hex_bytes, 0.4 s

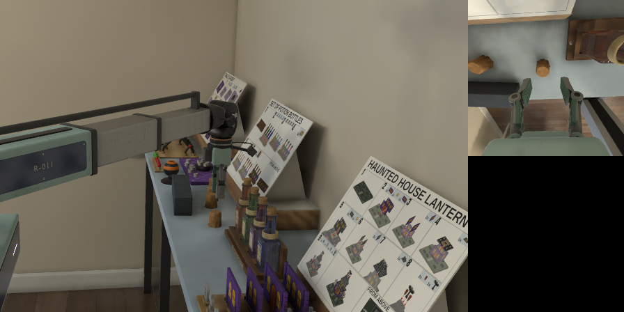R -18 519 1621, 0 100 -1, 21 -1 -98, 53. Base. Camera 1429, 1 25 97, 100 -5 0

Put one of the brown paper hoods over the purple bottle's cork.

7F97DA871800800800721800800800
